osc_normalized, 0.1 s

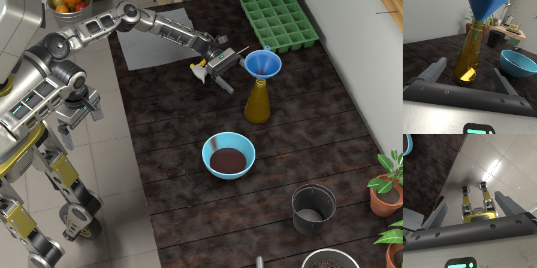R 341 6 383, 0 0 -100, 0 -100 0, 110. L 511 603 108, 95 -26 -19, -27 -96 0, 104. Camera 1106 -677 1638, -31 52 -79, 86 51 0

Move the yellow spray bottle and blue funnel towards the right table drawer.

[0.000, 0.000, 0.000, 0.000, 0.000, 0.000, -1.00, 0.076, -0.021, -0.015, -0.010, -0.002, 0.007, -0.89]
